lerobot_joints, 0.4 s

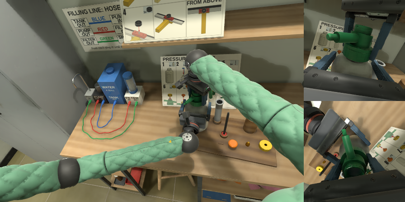R joints 64 48 -75 92 72 -85 78, 826 -315 219, 1 0 -100, 57 82 1, 72. L joints 31 -9 -63 70 -65 -62 -92, 822 -314 183, 100 -1 0, -1 -100 1, 107. Torso joints 940. Base. Camera 276 -404 842, 59 35 -73, 31 -93 -19
{"right_j1.pos": 63.9, "right_j2.pos": 48.0, "right_j3.pos": -75.5, "right_j4.pos": 92.4, "right_j5.pos": 71.6, "right_j6.pos": -84.9, "right_j7.pos": 77.8, "right_grip.pos": 65, "left_j1.pos": 31.1, "left_j2.pos": -8.6, "left_j3.pos": -63.5, "left_j4.pos": 70.5, "left_j5.pos": -65.1, "left_j6.pos": -61.6, "left_j7.pos": -91.7, "left_grip.pos": 97, "t1.pos": 939.5, "forward.pos": 0.0, "left.pos": 0.0, "turn_left.pos": 0.0}

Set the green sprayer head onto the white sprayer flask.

{"right_j1.pos": 65.5, "right_j2.pos": 48.2, "right_j3.pos": -77.6, "right_j4.pos": 92.4, "right_j5.pos": 72.9, "right_j6.pos": -83.9, "right_j7.pos": 56.1, "right_grip.pos": 56, "left_j1.pos": 31.2, "left_j2.pos": -8.7, "left_j3.pos": -63.3, "left_j4.pos": 70.9, "left_j5.pos": -65.2, "left_j6.pos": -62.0, "left_j7.pos": -92.3, "left_grip.pos": 100, "t1.pos": 939.0, "forward.pos": -0.1, "left.pos": 0.0, "turn_left.pos": 0.0}
